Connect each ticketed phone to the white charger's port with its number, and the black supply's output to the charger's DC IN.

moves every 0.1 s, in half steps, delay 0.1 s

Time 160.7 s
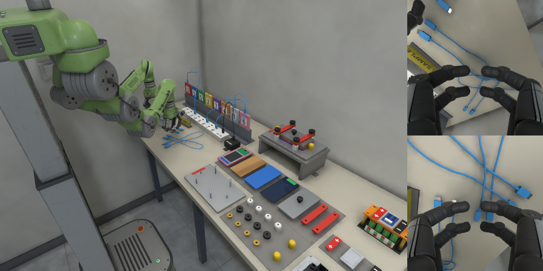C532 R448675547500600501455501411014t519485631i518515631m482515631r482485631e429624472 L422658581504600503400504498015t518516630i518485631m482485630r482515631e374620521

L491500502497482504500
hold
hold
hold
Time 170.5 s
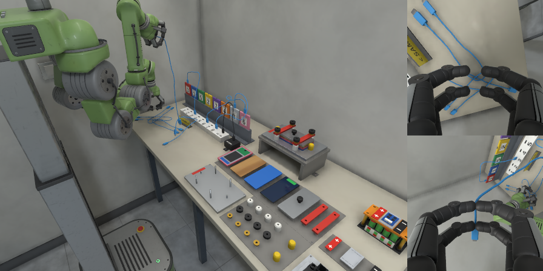C532 R449551542522554581463582456000t519495631i518508632m482508631r482492632e430592472 L420659582500600500402500481015t518516630i518485631m482485630r482515631e375619523

hold
hold
hold
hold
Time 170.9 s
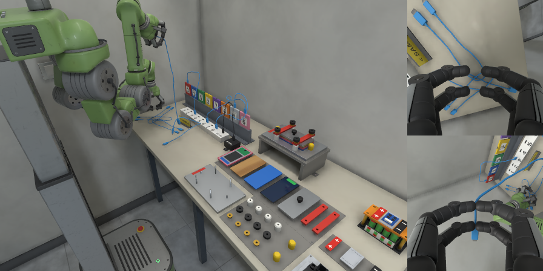C532 R449551542522554581463582456000t519495631i518508632m482508631r482492632e430592472 L420659582500600500402500481015t518516630i518485631m482485630r482515631e375619523

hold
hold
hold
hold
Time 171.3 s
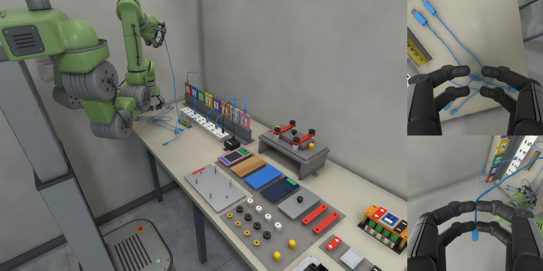C532 R449551542522554581463582456000t519495631i518508632m482508631r482492632e430592472 L420659582500600500402500481015t518516630i518485631m482485630r482515631e375619523

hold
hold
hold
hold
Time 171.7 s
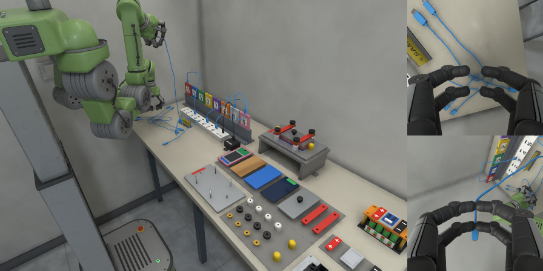C532 R449551542522554581463582456000t519495631i518508632m482508631r482492632e430592472 L420659582500600500402500481015t518516630i518485631m482485630r482515631e375619523

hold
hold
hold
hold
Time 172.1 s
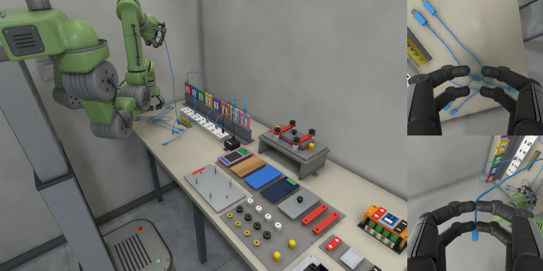C532 R449551542522554581463582456000t519495631i518508632m482508631r482492632e430592472 L420659582500600500402500481015t518516630i518485631m482485630r482515631e375619523

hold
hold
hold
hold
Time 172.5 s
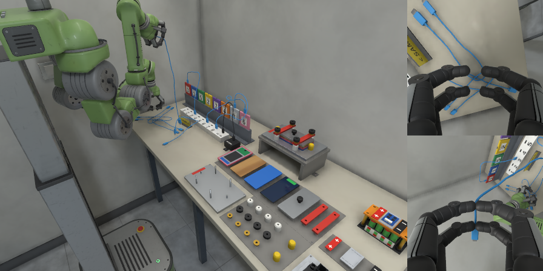C532 R449551542522554581463582456000t519495631i518508632m482508631r482492632e430592472 L420659582500600500402500481015t518516630i518485631m482485630r482515631e375619523

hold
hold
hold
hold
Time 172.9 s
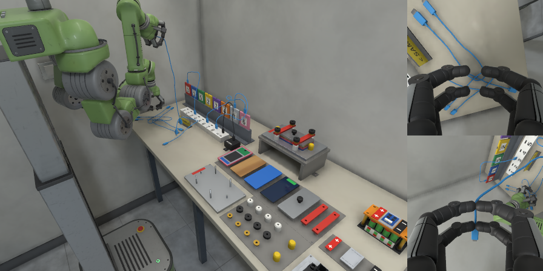C532 R449551542522554581463582456000t519495631i518508632m482508631r482492632e430592472 L420659582500600500402500481015t518516630i518485631m482485630r482515631e375619523

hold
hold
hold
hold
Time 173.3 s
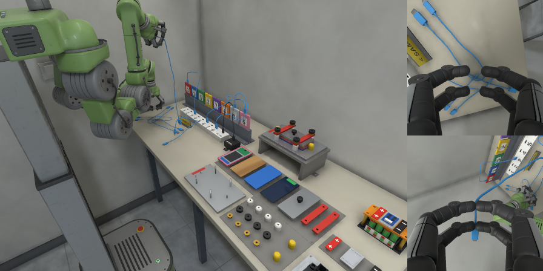C532 R449551542522554581463582456000t519495631i518508632m482508631r482492632e430592472 L420659582500600500402500481015t518516630i518485631m482485630r482515631e375619523

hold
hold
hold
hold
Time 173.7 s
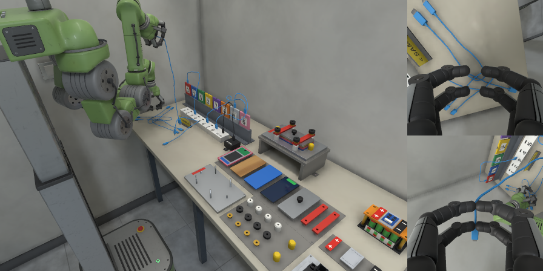C532 R449551542522554581463582456000t519495631i518508632m482508631r482492632e430592472 L420659582500600500402500481015t518516630i518485631m482485630r482515631e375619523

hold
R505504497498500500500 Lt500502500i500497500m500497500r500503500
R509510498494502501500 Lt500508500i500492500m500492500r500508500
R515518499489502502500e503494486 Lt500513501i500486500m500486500r500514500e502502500
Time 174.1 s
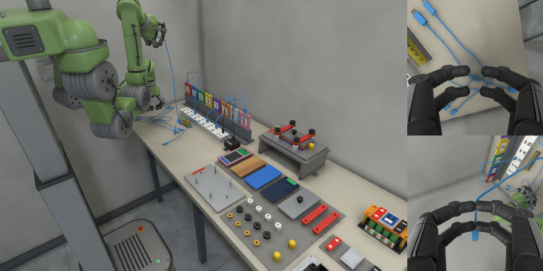C532 R449552542522554581463582456000t519495631i518508632m482508631r482492632e430592472 L420659582500600500402500481015t518516630i518484631m482484630r482516631e375619523

R520524502487504502500e504490482 Lt500512500i500487500m500487500r500512500e502504502
R524528503485504501500t500508494i500487491m500488492r500513491 Lr500508500
R524532503485504503500t500505496i500491494m500491495r500510494
R524530503485504503500t500505497i500492495m500493496r500508495 Li500499500m500499500
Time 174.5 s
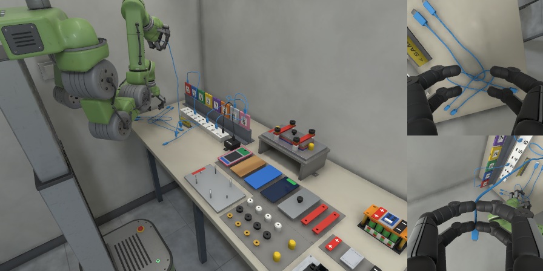C532 R453557543523561575461577450000t519495631i518508632m482508631r482492632e431590469 L420659582500600500402500481043t518529631i518471631m482471631r482529631e375619523

R526530503483504503500 Lr500501500
R524532503483504505500
R524532503483504505500
R524532503483504505500
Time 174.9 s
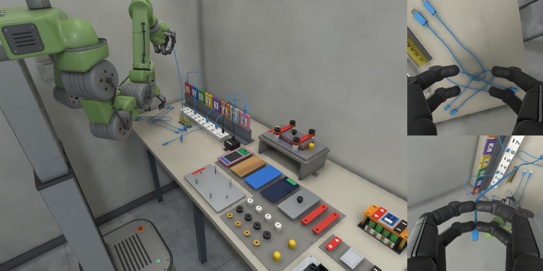C532 R458564544523570567457569442000t519494631i518508632m482508631r482492632e432589469 L420659582500600500402500481045t518530630i518470631m482469630r482530631e375619523

R524532503483504505500
R522542502484508509500
R518552502483512513500
R513566495480516516500
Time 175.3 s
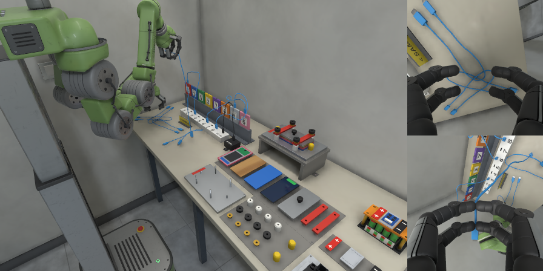C532 R463572545522579557452560436000t519494631i518508632m482508631r482492632e434586469 L420659582500600500402500481045t518530630i518470631m482469630r482530631e375619523

R511570486480520518500
R516566460488514510500e496514460 Le502502502
R525554436494506499500
R532538411498496487500
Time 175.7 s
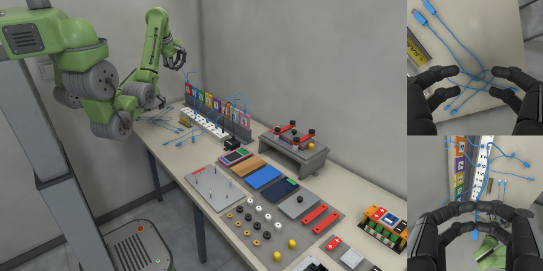C532 R466586542519588544439546435000t519494631i518508632m482508631r482492632e435588466 L420659583500600500402500481045t518530630i518470631m482469630r482530631e375620523

R539528396500492482500m500492495r500509494e496552428
R542526392498490479500t500506496i500490494m500491495r500510494e494552429 Le500494500
R544530393496492481500t500507495i500489493m500489494r500512493 L503500495
R542532394493494482500t500508495i500488492m500488493r500513492 L517500485500498500500
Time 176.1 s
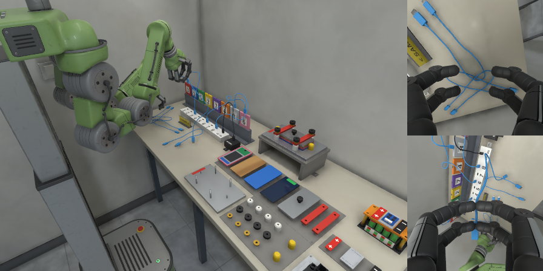C532 R474593522526585545447552433000t519494631i518508632m482508631r482492632e433599451 L420659582500600500402500481045t518530630i518470631m482469630r482530631e375620523

R544538395489498485500t500508494i500486491m500487492r500514491 L533506466500496500500
R546542401485502491500t500509494m500486491r500515490 L560508445500494500500
R552546406484508497500i500485490 L581510424500492500500
R559554418485516505500 L595512413500490500500
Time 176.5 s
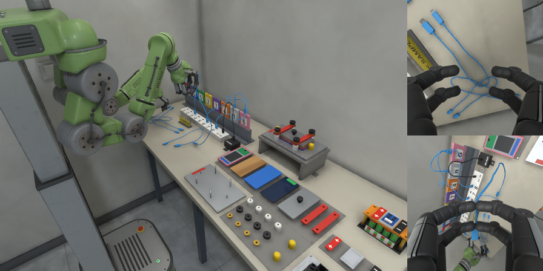C532 R483601502534585541453552429000t519495631i518508632m482508631r482492632e429605438 L426660576500600500402500478045t518530630i518470631m482469630r482530631e377620522

R566560428483522513500 L600514408500490500500
R566566436482528519500 L602514408500490498500
R559572440483530523500 L602514408500490498500
R538580444485532524500 L600514408500490498500
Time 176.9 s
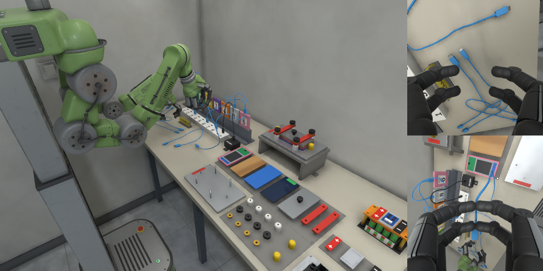C532 R496613486531591526440540431000t519495631i518508632m482508631r482492632e431606434 L446663558499600500404500472045t518530630i518470631m482469630r482530631e384623519

R515586448487532526500 L600512408498490498500
R491590453487530524500t500508494i500487491m500488492r500513491 L596512409498490498500
R478584457490528520500t500505496i500491494m500491495r500510494 L588510416498490498500
R474566466493522515500t500505497i500492495m500493496r500508495 L568508436
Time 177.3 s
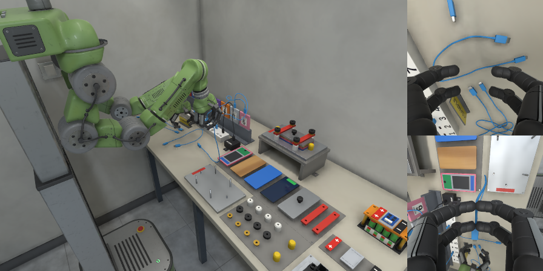C532 R500631475518598512420521444000t519495631i518508632m482508631r482492632e433609433 L467666540499600500406499465045t518530630i518470631m482469630r482530631e396624516

R478542475496514511500 L545504458498496498500
R488520487497506505500 L520502480
hold
L498498502
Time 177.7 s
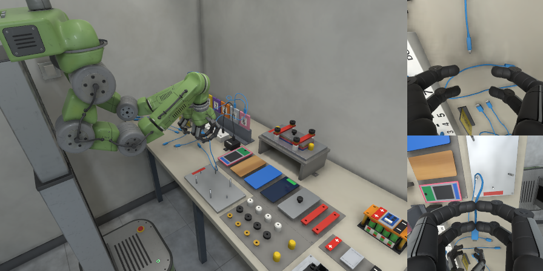C532 R497641469510599507413512452000t519494631i518508632m482508631r482492632e430612430 L478668529499600500408499461045t518530630i518470631m482469630r482530631e404622514

hold
hold
hold
R496498501
R495498503 L498498502
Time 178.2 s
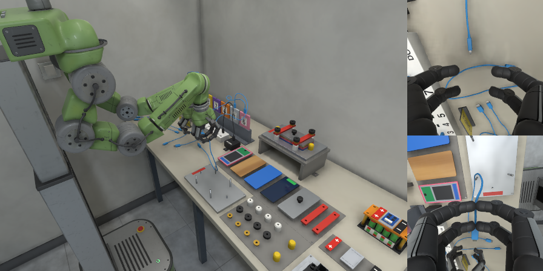C532 R497641470510599506413512452000t519494631i518508632m482508631r482492632e430612431 L478668530500600500408500461045t518530630i518470631m482469630r482530631e404622514

hold
hold
hold
R494504499498486500500
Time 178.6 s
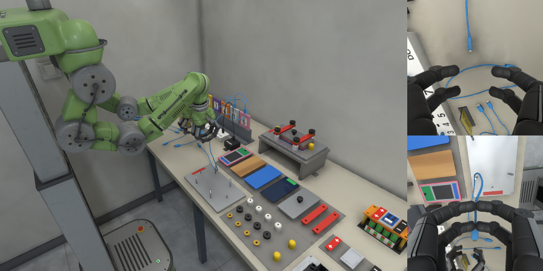C532 R496641470510599506413512452000t519494631i518508632m482508631r482492632e430612431 L478668530500600500408500461045t518530630i518470631m482469630r482530631e404622514

R491512496496468501500
R485524495493442503500
R481534492493420505500
R479546492491404504500t500506496i500491494m500491495r500510494
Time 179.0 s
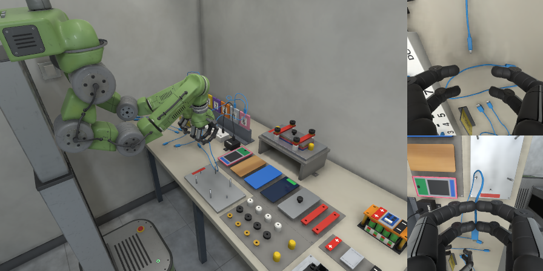C532 R495644470508600505425510435000t519494631i518508632m482508631r482492632e428612430 L478668530500600500408500461045t518530630i518470631m482469630r482530631e404622514

R479554492491400504500i500489494m500490494r500511493
R479564494491402504500t500507495i500488492m500489493r500512492
R481566494493412503500t500508494i500487491m500488492r500513491
R485556495495434503500t500509494i500486491m500486491r500514490
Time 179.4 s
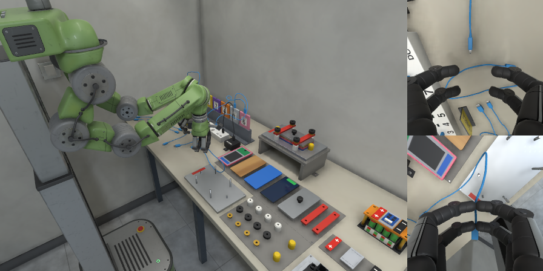C532 R491655468502600502483503401000t519494631i518508632m482508631r482492632e426612428 L478668530500600500408500461045t518530630i518470631m482469630r482530631e404622514

R491536496496458501500r500515490
R494516499498480500500
Rt500508495i500487492m500488492r500513491
Rt500505496i500491494m500491495r500510494
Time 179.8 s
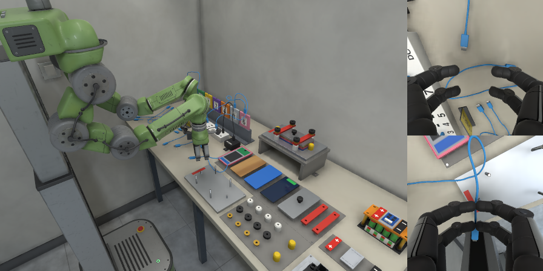C532 R489664467500600499518500402000t519495631i518508632m482508631r482492632e424613427 L478668530500600500408500461045t518530630i518470631m482469630r482530631e404622514

R498498500500500500500t500505497i500492495m500493496r500508495
hold
hold
L507506487500502500500t500496500i500503500m500503500r500497500
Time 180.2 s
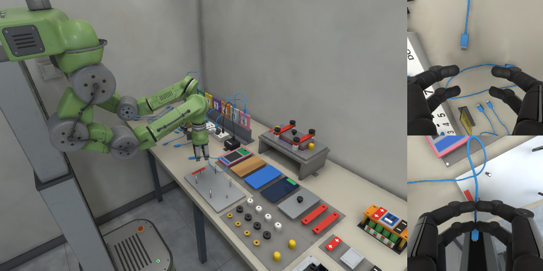C532 R489664467500600500518500402000t519494631i518508632m482508631r482492632e424613427 L478668530500600500408500461045t518530630i518470631m482469630r482530631e404622514

L516514471500506500500t500491500i500509500m500508500r500491500
L530524451500510500500t500488500i500512500m500512500r500488500
L541530439500514498500t500490500i500512500m500512500r500488500
L544532433500514498500t500493500i500505500m500505500r500495500
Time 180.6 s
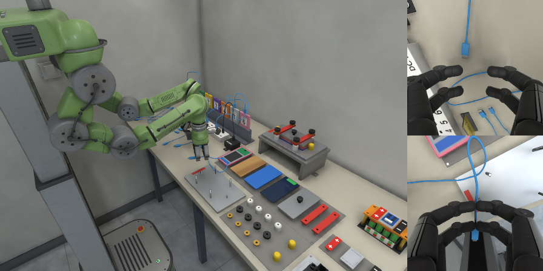C532 R489664467500600500518500402000t519494631i518508632m482508631r482492632e424613427 L481670525500600500406499465030t518522631i518477631m482476631r482523631e406622512

L541532439500514498500i500505500m500505500r500495500
L528528455500510498500t500505499i500504498m500503498r500496498
L515522475500506498500t500504500i500502500m500502500r500498500
L504516491t500502500i500501500r500499500
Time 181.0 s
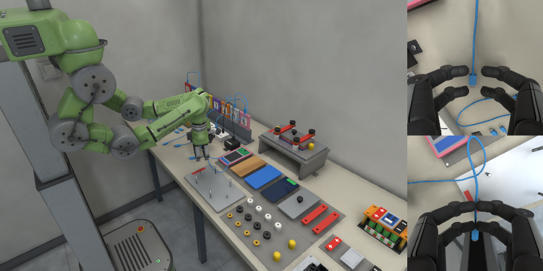C532 R489664467500600500518500402000t519494631i518508632m482508631r482492632e424613427 L489677513500600500404500474016t518517630i518484631m482484630r482516631e413620508

L500514498t500496499i500505498m500505499r500495498
L498516502498500500500t500497500i500500501m500501500r500500501
L498516500t500497499i500502499m500502499r500498499
L498522502t500498501i500498501m500498501r500502501
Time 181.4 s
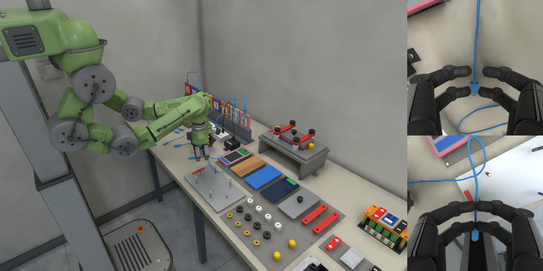C532 R489664467500600500518500402000t519494631i518508632m482508631r482492632e424613427 L490681511500600500403500475013t518517630i518487630m482487630r482513629e413620507

L498526500
L498524502r500502501
L496518499
L496510499
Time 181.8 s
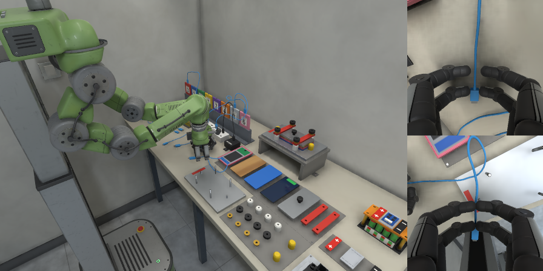C532 R489664467500600500518500402000t519494631i518508632m482508631r482492632e424613427 L491686511500600500403500475013t518515631i518486630m482485630r482514630e413621507

hold
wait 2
Lt500495500i500505500m500505500r500495500
hold
Lt500495500i500505500m500505500r500495500
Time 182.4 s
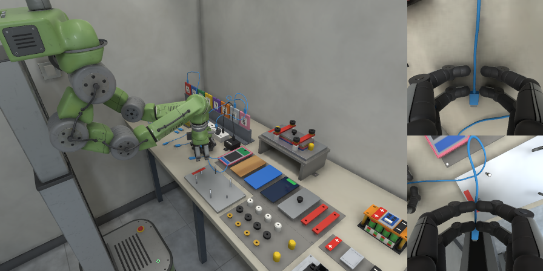C532 R489664467500600500518500402000t519494631i518508632m482508631r482492632e424613427 L490687511500600500403500475011t518514631i518486631m482486631r482514631e413621507

Lt500496500i500505500m500505500r500495500
Lt500497500i500505500m500505500r500495500
Lt500497500i500505500m500505500r500495500
Lt500496500i500505500m500500499r500499500
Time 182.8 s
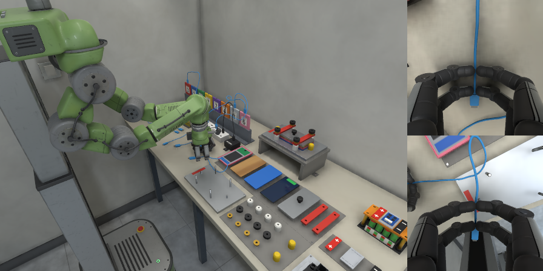C532 R489664467500600500518500402000t519494631i518508632m482508631r482492632e424613427 L490687511500600500403500475000t518508631i518493631m482491631r482508631e413621507

Lt500496500i500506500m500500499r500500499
Lt500495499
Lt500497497i500505496m500505498r500495497
R498498500 Lt500495495i500508494m500507496r500492496
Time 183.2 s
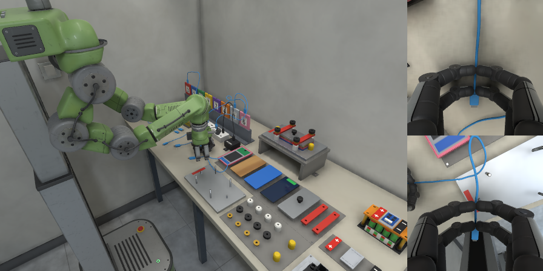C532 R489664467500600500518500402000t519494631i518508632m482508631r482492632e424613427 L490687511500600500403500475000t518507633i518494633m482491631r482508631e413621507

R498494500 Lm500507497
R498490500 L498498502t500494496m500508497r500492497
R498488502 Li500509494m500509496r500491496
R498486502 L498492502t500493496i500510494m500509495r500490495
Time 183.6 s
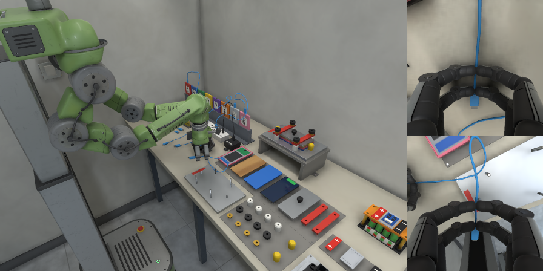C532 R489663467500600500518500402000t519494631i518508632m482508631r482492632e424613427 L490687511500600500403500475000t518507632i518494632m482492631r482507631e413621507

R498486500 L498482502t500492495i500511493m500510494r500490494
R498486500 L498464502500502498500i500512492m500511493r500489493
R498488502 L496446499500506500500t500492494m500512493r500488493
R499490504500496500500 L496434501502520498500t500491494i500513491m500513492r500487492
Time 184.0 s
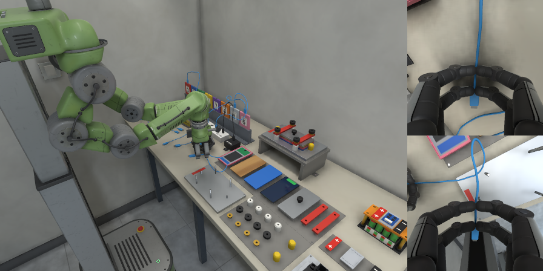C532 R489660467500600500518500402000t519494631i518508632m482508631r482492632e424612428 L490684511500600500403500475000t518507632i518494632m482492631r482507631e413621507

R501494506500492500500 L493428505502542498500t500490493i500514490
R504498511500488500500 L488432510504564499500m500514491r500486491
R507500516500486500500 L487436514507582497500
R509502518500484500500 L487440514507594497500
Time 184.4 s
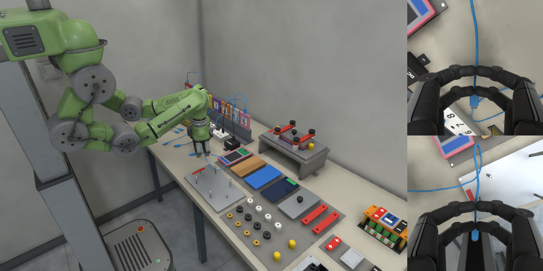C532 R490659468500600500523500403000t519494631i518508632m482508631r482492632e426611428 L489670512502600501400502502000t518507632i518494632m482492631r482507631e412619507

R509504518500484500500 L485442513509598498500
R509504518500484498500 L485442513510600500500
R509504518500484498500 L483444513512598500500
R507502518500484500500 L485442513512598500500
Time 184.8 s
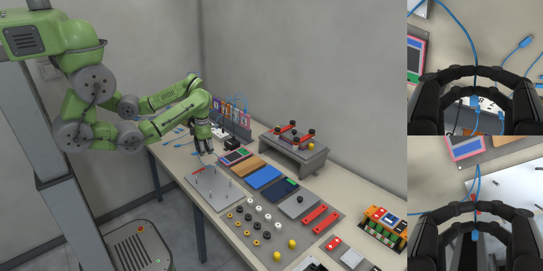C532 R492660472500600499534500406000t519494631i518508632m482508631r482492632e429611431 L487658515507600505423502564000t518507632i518494632m482492631r482507631e409617508

R509502518500484500500 L485444513512598502500
R509502518500484500500 L485442513514600503500
R509504516502484498500 L485444513516598503500
R507504516502484498500 L485442513518598504500
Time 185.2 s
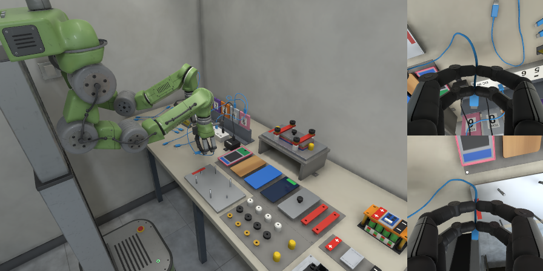C532 R494661476499600499544499410000t519494631i518508632m482508631r482492632e432610433 L484647518510599507482495598000t518507632i518494632m482492631r482507631e406612508

R507504516500484500500 L485442513518598504500
R507500516500484498500 L485448511517598506500
R505500513500486498500 L488456510519598506500
R504496509503490496500 L490466508519598508500
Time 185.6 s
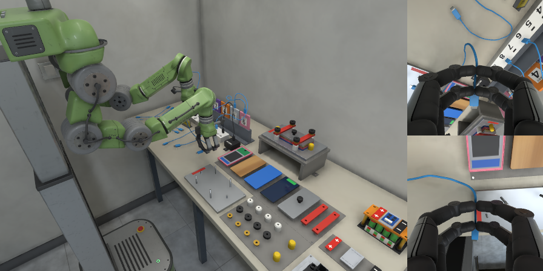C532 R496662479500600500554500416000t519494631i518508632m482508631r482492632e434610435 L482635521515598511548483586000t518507632i518494632m482492631r482507631e402605508

R501494504505492495500 L493476503518596510500
R498492500506494493500 L496484501518596510500
R496490499506494493500 L498488500518596510500
R496488499504494493500 L498490500520596510500
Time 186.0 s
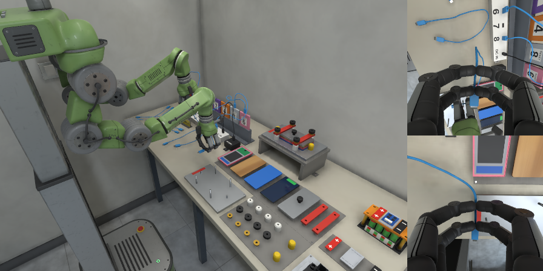C532 R497661481503600502559500420000t519494631i518508632m482508631r482492632e433611435 L481630522517598513592480533000t518507632i518494632m482492631r482507631e400600508

R496490499504496493500 L498490500520596510500
R497486504508496489500e482500488 L495492503523590507500e488502498
R498480512514496482500e487496491 L494490511529578500500e478522496
R497468526520496469500 L489494524535560487500
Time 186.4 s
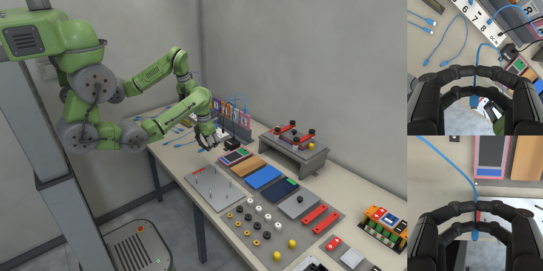C532 R497659481509599506562500422000t519494631i518508632m482508631r482492632e430611433 L481628522520597515593486466000t518507632i518494632m482492631r482507631e398597507

R496456540529498457500 L484494538542542472500
R496446552537500446500m500492495r500509494 L480494549547526460500
R496442558542500443500t500506496i500490494m500491494r500510493 L479496555550516453500
R498442561545500440500t500507495i500489493m500489493r500511492 L480498559551512449500
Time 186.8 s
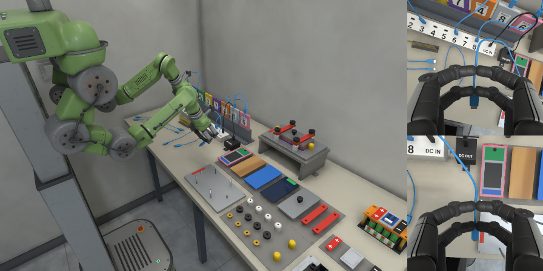C532 R498651489535591524563497422000t519494631i518508632m482508631r482493632e420615425 L479627530542585532574488434000t518507632i518494632m482492631r482507631e384608506

R501442564545500440500t500508495i500488492m500488493r500513492 L482500560553510449500
R503442564547500440500t500508494i500486491m500487492r500514491 L483500562553506449500
R503444564547500438500t500509494i500485490m500486491r500515490 L485500562555506450500
R502446562545500440500 L484500560555504452500
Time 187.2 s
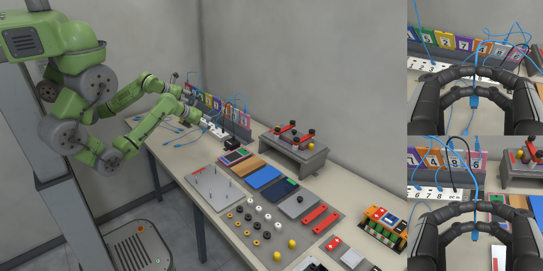C532 R499638502567558547561495421000t519495631i518508632m482508631r482493632e410623415 L477625543569550552565490425000t518507632i518494632m482492631r482507631e362622505

R502448562542498443500 L485500556552502453500
R501458553535498450500 L489502547545502460500
R500472541526498462500 L493504533532502472500
R499484524515498478500 L498504520520502484500
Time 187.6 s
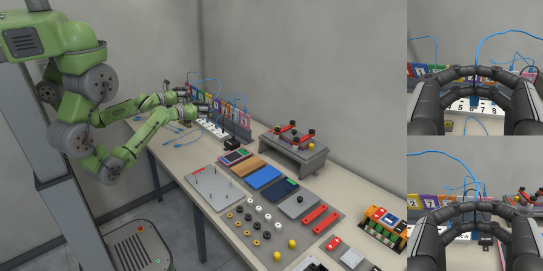C532 R500626514581513558559494419000t519495631i518508632m482508631r482492632e411630413 L474624554579506560561497421000t518507632i518494632m482492631r482507631e349630502

R500492510t500506496i500489493m500489494r500511493
R500496500503500496500t500504497i500492495m500493496r500508495
hold
hold
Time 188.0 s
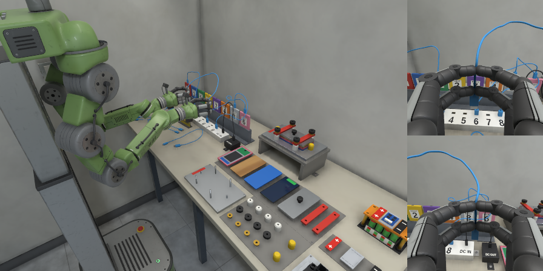C532 R500624518581502559559494419000t519495631i518508632m482508631r482492632e412633414 L474624557580495560560500420000t518507632i518494632m482492631r482507631e349633502

hold
hold
hold
R500502498
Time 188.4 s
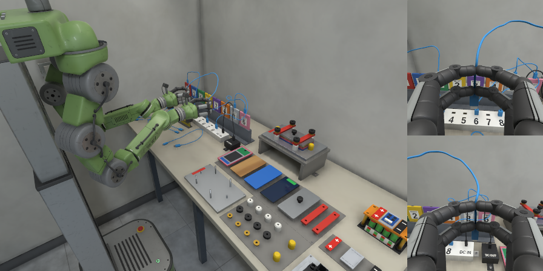C532 R500624518581501559559494419000t519494631i518508632m482508631r482493632e412633414 L474624557580495560560500420000t518507632i518494632m482492631r482507631e349633502

hold
hold
hold
B499503500
B496512500
